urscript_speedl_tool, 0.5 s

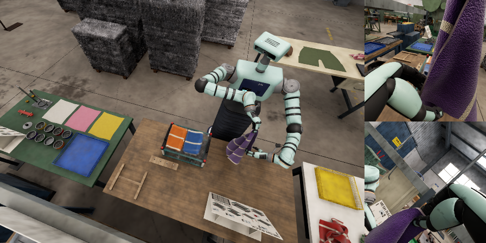R 442 754 412, 7 82 -57, 10 -57 -81, 0, tips 14 31 106, 16 43 106, 3 42 105. L 488 944 378, -23 62 75, 96 0 29, 42, tips 13 -12 104, 18 -66 105, 3 -66 105. Base. Camera 2125, 2 85 53, 100 -2 0

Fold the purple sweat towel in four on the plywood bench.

speedl(in_tool([0.000, 0.000, 0.000, 0.00, 0.00, 0.00]), a=5) # right
rq_move(255) # right
set_thumb([0.000, 0.000, 0.000]) # right
set_index([0.000, 0.000, 0.000]) # right
set_middle([0.000, 0.000, 0.000]) # right
speedl(in_tool([0.000, 0.000, 0.000, 0.00, 0.00, 0.00]), a=5) # left
rq_move(123) # left
set_thumb([0.000, 0.000, 0.000]) # left
set_index([0.000, 0.000, 0.000]) # left
set_middle([0.000, 0.000, 0.000]) # left
set_base([0.000, 0.000, 0.000])
